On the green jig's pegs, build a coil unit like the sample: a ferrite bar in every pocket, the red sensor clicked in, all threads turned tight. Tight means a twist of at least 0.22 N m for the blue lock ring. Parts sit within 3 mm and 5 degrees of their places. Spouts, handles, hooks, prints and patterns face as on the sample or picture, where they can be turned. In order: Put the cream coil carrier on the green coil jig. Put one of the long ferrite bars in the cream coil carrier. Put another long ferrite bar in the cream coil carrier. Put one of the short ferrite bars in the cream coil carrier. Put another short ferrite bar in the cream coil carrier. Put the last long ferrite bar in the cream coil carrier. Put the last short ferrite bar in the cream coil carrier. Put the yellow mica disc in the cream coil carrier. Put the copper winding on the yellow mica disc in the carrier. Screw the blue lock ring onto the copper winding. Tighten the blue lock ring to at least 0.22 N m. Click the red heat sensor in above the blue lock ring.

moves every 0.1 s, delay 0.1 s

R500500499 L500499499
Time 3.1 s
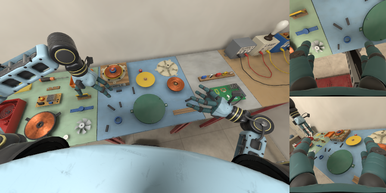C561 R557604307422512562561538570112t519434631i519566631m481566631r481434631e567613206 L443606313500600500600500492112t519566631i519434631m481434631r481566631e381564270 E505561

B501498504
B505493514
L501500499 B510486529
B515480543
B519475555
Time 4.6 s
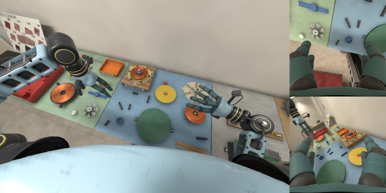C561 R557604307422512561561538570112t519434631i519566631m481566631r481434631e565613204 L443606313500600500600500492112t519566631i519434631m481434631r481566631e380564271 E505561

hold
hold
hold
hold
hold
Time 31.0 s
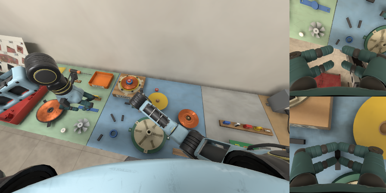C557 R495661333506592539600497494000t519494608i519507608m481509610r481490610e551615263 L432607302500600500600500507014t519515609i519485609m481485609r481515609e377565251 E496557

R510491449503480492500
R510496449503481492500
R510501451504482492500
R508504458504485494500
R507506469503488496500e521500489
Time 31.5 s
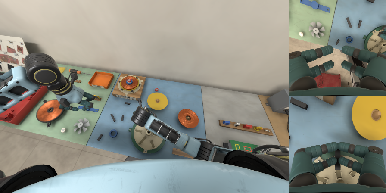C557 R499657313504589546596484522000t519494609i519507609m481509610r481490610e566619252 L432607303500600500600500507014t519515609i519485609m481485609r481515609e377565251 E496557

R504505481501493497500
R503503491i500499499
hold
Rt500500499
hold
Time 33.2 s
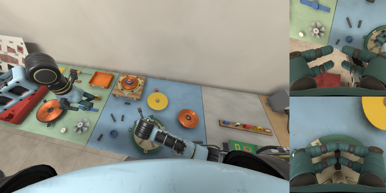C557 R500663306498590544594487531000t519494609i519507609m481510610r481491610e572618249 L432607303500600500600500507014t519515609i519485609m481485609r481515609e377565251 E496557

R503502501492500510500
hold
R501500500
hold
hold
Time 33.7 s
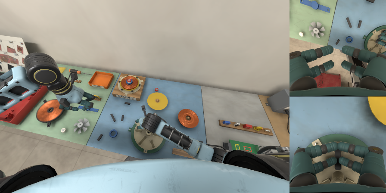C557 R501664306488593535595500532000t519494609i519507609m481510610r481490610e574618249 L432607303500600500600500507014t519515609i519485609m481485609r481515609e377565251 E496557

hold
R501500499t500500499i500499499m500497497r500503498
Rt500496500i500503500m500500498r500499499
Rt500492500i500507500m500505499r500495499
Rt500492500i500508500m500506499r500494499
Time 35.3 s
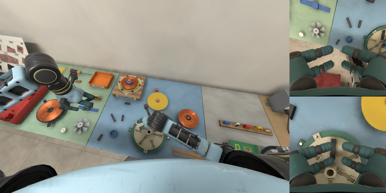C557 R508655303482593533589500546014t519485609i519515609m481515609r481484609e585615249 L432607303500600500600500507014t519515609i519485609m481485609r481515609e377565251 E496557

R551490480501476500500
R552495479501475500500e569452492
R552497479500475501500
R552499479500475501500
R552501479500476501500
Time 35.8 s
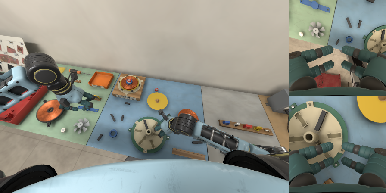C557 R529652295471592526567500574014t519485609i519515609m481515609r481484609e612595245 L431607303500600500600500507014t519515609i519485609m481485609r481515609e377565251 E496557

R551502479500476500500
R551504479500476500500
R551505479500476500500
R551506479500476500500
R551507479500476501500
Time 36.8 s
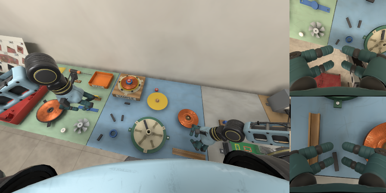C557 R568658279460591503508500600014t519485609i519515609m481515609r481484609e626546251 L431607303500600500600500507014t519515609i519485609m481485609r481515609e377565251 E496557

R517509493500490500500
R508505496
hold
hold
hold
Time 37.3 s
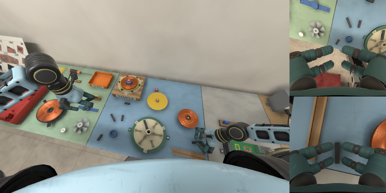C557 R573661277459591498496500600014t519485609i519515609m481515609r481484609e626545252 L431607303500600500600500507014t519515609i519485609m481485609r481515609e377565251 E496557

hold
hold
hold
R499500499
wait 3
R499502498
R499505498
R499511498
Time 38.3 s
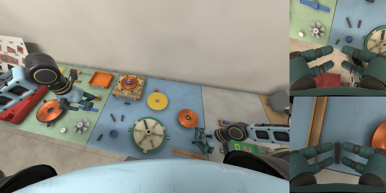C557 R573661276459591498496500600014t519485609i519515609m481515609r481484609e626546251 L431607303500600500600500507014t519515609i519485609m481485609r481515609e377565251 E496557

R499515498500501500500
R499516499
R500514499
R500509499
hold
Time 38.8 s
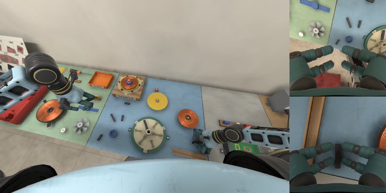C557 R573667276459591499497500600014t519485609i519515609m481515609r481484609e627552249 L431607303500600500600500507014t519515609i519485609m481485609r481515609e377565251 E496557

hold
hold
Rt500505500i500495500m500495500r500505500
hold
Rt500505500m500495500r500505500
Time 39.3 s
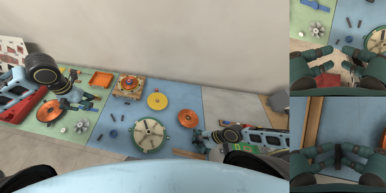C557 R573668276459591499497500600008t519488609i519512609m481512609r481487609e627554249 L431607303500600500600500507014t519515609i519485609m481485609r481515609e377565251 E496557

Rt500505500i500495500m500495500r500505500
Rt500505500i500495500m500495500r500505500
Rt500505500i500495500m500499500r500503500
R499499499t500501500i500497500r500501499
R498493500t500501499i500498498m500496497r500504497
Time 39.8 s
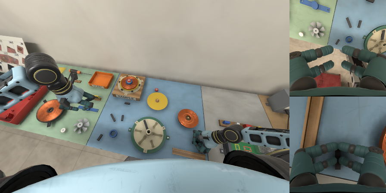C557 R573668276460591499497500600000t519494609i519507609m481510610r481491610e627553249 L431607303500600500600500507014t519515609i519485609m481485609r481515609e377565251 E496557

R494486500501501501500t500500499i500499498m500496498r500503498
R479480503503503501500r500503498
R462479505504505502500
R446481508506506502500
R436484510506507503500
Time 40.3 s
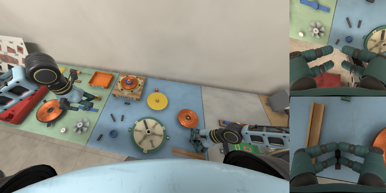C557 R563661278458591503501497600000t519494609i519507608m481510610r481490610e627552249 L431607303500600500600500507014t519515609i519485609m481485609r481515609e377565251 E496557

R432487512507508503500
R431489513507508503500m500497497
R432491513507508502500
R432493513507508502500
R433496512507508502500
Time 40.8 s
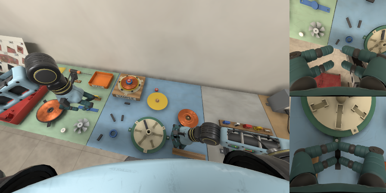C557 R537657283456589515511489599000t519494609i519507608m481510610r481490610e624572244 L431607303500600500600500507014t519515609i519485609m481485609r481515609e377565251 E496557

R437499511507508502500
R450502508506506501500
R465505505504504501500
R481504502
hold
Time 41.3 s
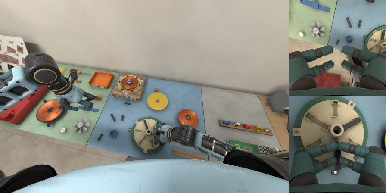C557 R516658287457586526520481596000t519494609i519507608m481510610r481490610e608600238 L432607303500600500600500507014t519515609i519485609m481485609r481515609e377565251 E496557

hold
R500500499
hold
hold
R500504499
R500508499
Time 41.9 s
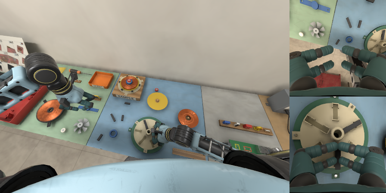C557 R515658287456586526520481596000t519494609i519507608m481510610r481490610e606602238 L431607303500600500600500507014t519515609i519485609m481485609r481515609e377565251 E496557

R500509499
R501507499
R502505498
R502505497500500499500
R502505498495500499500
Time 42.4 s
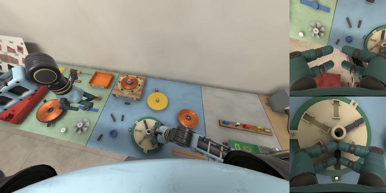C557 R515661287456586526520481596000t519494609i519507608m481510610r481490610e605602237 L431607303500600500600500507014t519515609i519485609m481485609r481515609e377565251 E496557

R501505500490500498500
R500504502485500497500
R500503502483500497500
R500502501487499497500
hold
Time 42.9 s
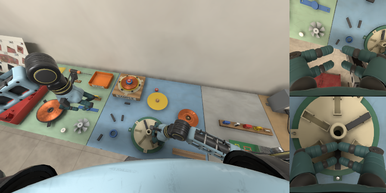C557 R515663287459591512520496598000t519494609i519507608m481510610r481491610e603604241 L431607303500600500600500507014t519515609i519485609m481485609r481515609e377565251 E496557

R500500500
R500500499500500500500
hold
hold
hold
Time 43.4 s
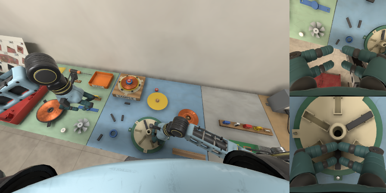C557 R515664287460591508519500598000t519494609i519507608m481510609r481491610e602605243 L431607303500600500600500507014t519515609i519485609m481485609r481515609e377565251 E496557

Rt500500499i500500499m500497498r500502498
Rt500496500i500503500m500501499r500499499
Rt500492501i500507501m500504500r500495500
Rt500492501i500507501m500506500r500494500
hold
Ri500503500
hold
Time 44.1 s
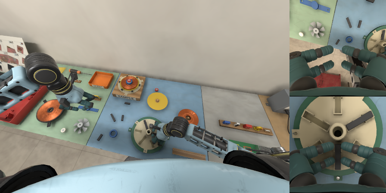C557 R515664287460591508519500598014t519485609i519515609m481515609r481485609e602605243 L431607303500600500600500507014t519515609i519485609m481485609r481515609e377565251 E496557

hold
R501495500 L503502500501500500500
R501489500500501500500 L507507502502500500500
R505480507500504500500 L515518505504501500500
R512473520500509499500 L523533510506502500500
R521470534500513499500 L530545513508503501500
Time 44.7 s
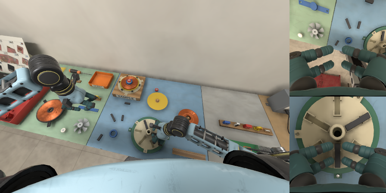C557 R515661288460591509521500598015t519485609i519516609m481516609r481484609e602605244 L433609304500600502600500507014t519515609i519485609m481485609r481515609e378567252 E496557

R527470545499516499500e508490517 L534553515509503501500
R531473551499518499500e507491519 L536557515510503500500
R532476554499518498500e504493520 L537559515511503500500
R533478555500518498500e501495520 L536559515511503500500
R533479556500518498500e499496521 L535559515512503500500
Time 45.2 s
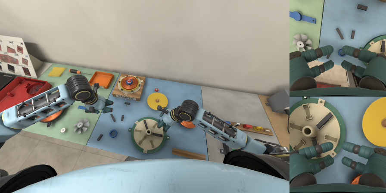C557 R526649305465592515541501591015t519485609i519516609m481516609r481484609e605601250 L446631310499599513600500503014t519515609i519485609m481485609r481515609e385580258 E496557

R533481556500519498500 L534559515511503500500
R533483557499519498500 L533558514511503499500
R533485556499519498500 L528551511510503499500
R532487554499518498500 L521539508508503499500
R527492546500515499500 L513525504
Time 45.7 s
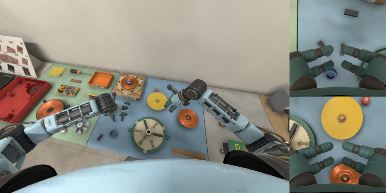C557 R541641332473594523566501575015t519485609i519516609m481516609r481484609e602600261 L461656317500596527600500498014t519515609i519485609m481484609r481516609e397595261 E496557

R520497534500511499500 L506513501503501500500e505504502
R513501521501507499500
R506501510501504499500
R502501503
hold
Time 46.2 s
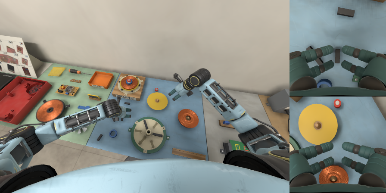C557 R548640344477594526575500566015t519485609i519516609m481516609r481484609e600600265 L463661318501595531600500497014t519515609i519485609m481484609r481516609e398596262 E496557

hold
L500502500
L500505500
L500511500
L500515500
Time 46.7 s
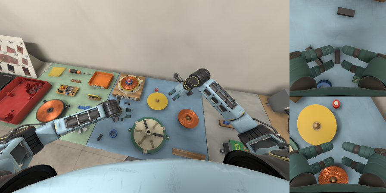C557 R548640344478594526575500566015t519485609i519516609m481516609r481484609e600600265 L463662319501595531600500497014t519515609i519485609m481484609r481516609e399596262 E496557

L500517499500501500500
L500514499
L500509499
hold
hold
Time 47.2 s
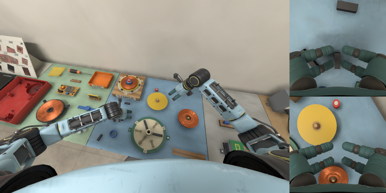C557 R548640344478594526575500566015t519485609i519516609m481516609r481484609e600600265 L463668319501595531600500496014t519515609i519485609m481484609r481516609e400598261 E496557

hold
L499500499
hold
Lt500495500i500505500m500505500r500495500
hold
Lt500495500i500505500m500505500r500495500
Lt500495500i500505500m500505500r500495500
Lt500495500i500505500m500505500r500495500
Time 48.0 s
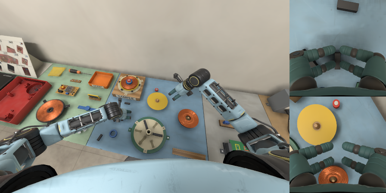C557 R548640344478594526575500566015t519485609i519516609m481516609r481484609e600600265 L463668319501595531600500496005t519510609i519489609m481489609r481511609e400598261 E496557

Lt500495500i500505500m500505500r500495500
L501496499t500500499i500501500m500502499r500499499
L502490499501501500500t500500499i500501498m500503497r500497497
L512484497501505501500
L528479492502511503500t500498498i500503497m500505496r500495496
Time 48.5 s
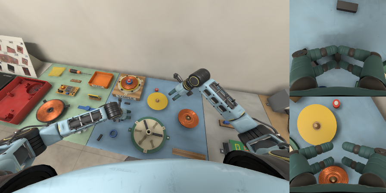C557 R548640344478594526575500566015t519485609i519516609m481516609r481484609e600600265 L463667319501595531600500496000t519507609i519493609m481491610r481510610e400598261 E496557

L545479487503516504500t500496497i500507495m500509493r500491493e522505518
L558481484504520505500t500496497i500507495r500490493e531508522
L564485483504521505500t500499499i500502498m500505496r500495496e539509523
L566488482504522506500t500501500i500499500m500503497r500497497e544510522
L566491482504522505500m500503498r500497498e547509520
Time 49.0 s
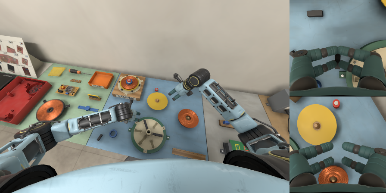C557 R548641344478594526575500566015t519485609i519516609m481516609r481484609e600600265 L484659313503594535596507472000t519506608i519494608m481490610r481510610e412601270 E496557

L566494481505523505500e549508517
L565496481505522504500m500503498e549506514
L564498482505522503500t500497498i500505497m500507495r500493495e549504512
L554501484505519502500t500494496i500509494m500511492r500489492e542502508
L540504488504514501500i500508495e531501504
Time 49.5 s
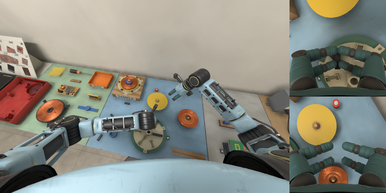C557 R548641344478594526575500566015t519485609i519516609m481516609r481484609e600600265 L511657307508592539581517444000t519506607i519494607m481490610r481510609e433603276 E496557

L524505492503509501500t500499500i500502499m500506496r500494496
L511503496t500502501i500498501m500503498r500497498
Li500498500
L500500499
Lt500499499i500502498m500505497r500495497
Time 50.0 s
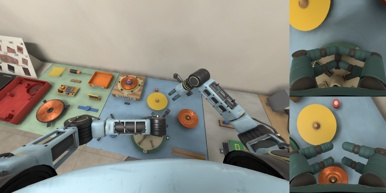C557 R547641344477594526575500566015t519485609i519516609m481516609r481484609e600600265 L520659304511591541575520437000t519507608i519493608m481490610r481510610e438604276 E496557

Lt500496497i500506495m500509493r500491493
L499500499t500494495i500509493m500512490r500488490
L498503499t500496497i500506496m500511492r500490492
L498507499500501499500t500499500i500501500m500506496r500494496
L498508499t500502502i500497502m500503498r500497498
L499507498t500502501
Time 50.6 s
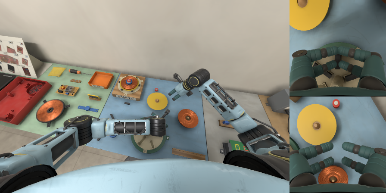C557 R548641344477594526575500566015t519485609i519516609m481516609r481484609e600600265 L520661304512591541574519436000t519507608i519493607m481490610r481510610e437604275 E496557

L499505497500500500500
L500505496499500500500t500499499i500502499m500505497r500495497
L499504497495500498500t500496497i500506495m500509493r500491493
L499504499491501495500t500493495i500510493m500512490r500488490
L498504501486501493500t500496497i500506495m500511492r500490492
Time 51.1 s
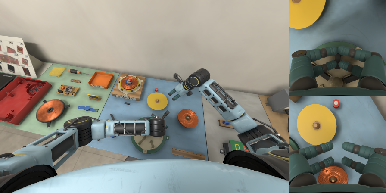C557 R547641344477594526575500566015t519485609i519516609m481516609r481484609e600600265 L519663304514592537575515435000t519506607i519494606m481490610r481509609e436605275 E496557

L498504502485501492500t500499500i500501500m500506496r500494496
L498502501489500494500t500502502i500497502m500503498r500497498
L499500501494500497500t500502501
hold
Lt500499499i500501499m500505497r500495497
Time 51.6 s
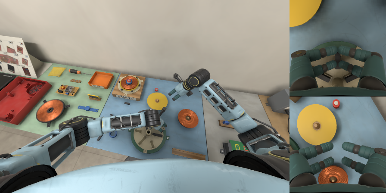C557 R548641344477594526575500566015t519485609i519516609m481516609r481484609e600600265 L519664304520595523575500433000t519508608i519492608m481490610r481509610e434604274 E496557

L499500499t500496497i500506495m500509493r500491493
Lt500494495i500509493m500512490r500488490
Lt500495496
Lt500499499i500503498m500508494r500492494
L498500499t500502502i500498502m500504498r500497498
Lt500502502i500497502m500503498
Lt500502501
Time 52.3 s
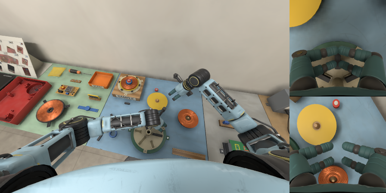C557 R548641344477594526575500566015t519485609i519516609m481516609r481484609e600600265 L519664304520595523575500433000t519507608i519493607m481490610r481510610e434604275 E496557

Lt500500499i500501499m500505496r500495496
Lt500496497i500506496m500509493r500491493
Lt500493495i500509493m500512490r500488490
Lt500494496
Lt500497498i500505496m500511492r500489492
Lt500503500i500498499m500504495r500496495
Lt500510503i500490503m500497499r500503499
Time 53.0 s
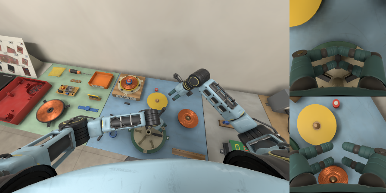C557 R547641344477594526575500566015t519485609i519516609m481516609r481484609e600600265 L519664304520595523575500434000t519507606i519494606m481491609r481510609e434604274 E496557

Lt500511503i500488504m500494500r500506500
Li500491503m500493501r500507501
Lm500496501r500504501
L499495499t500501500
L499489499t500499500e498496505
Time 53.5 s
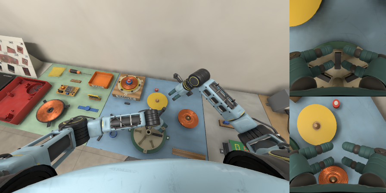C557 R548641344477594526575500566015t519485609i519516609m481516609r481484609e600600265 L519664304520595523575500433018t519517609i519483609m481485609r481516609e434604274 E496557

L492480498500499500500i500501500e490494505
L479472495500497500500e478493504
L462471491500495500500e463493498
L448476488500494500500t500499500e451492491
L439484487500494500500e443490484
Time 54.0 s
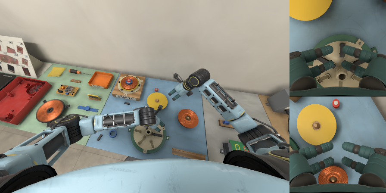C557 R547641344477594526575500566015t519485609i519516609m481516609r481484609e600600265 L512655302520595524577500436016t519516609i519484609m481485609r481516609e427602275 E496557

L434491486500494500500e440487478
L433496486500494500500e440484474
L433499486499494500500e441480470
L433501486499494501500e444476466
R500499499 L433503485499494501500e447470463
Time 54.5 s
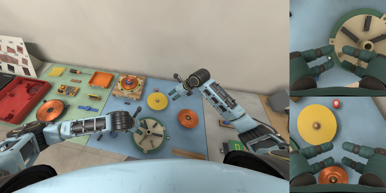C557 R548641344477594526575500566015t519485609i519516609m481516609r481484609e600600265 L485652297519595526582499443015t519515609i519484609m481485609r481516609e403597266 E496557

L433505485500494501500e450465461
L433506485500494500500
L433508485500494500500
L434509486500493500500
L436512487500494501500
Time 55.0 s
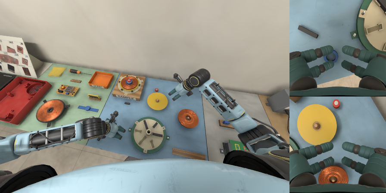C557 R548641344477594526575500566015t519485609i519516609m481516609r481484609e600600265 L455655291516595527587499451015t519515609i519484609m481485609r481516609e380579246 E496557

L439514487500494501500
L449515489500495501500
L463514492
L478511495500498500500
hold
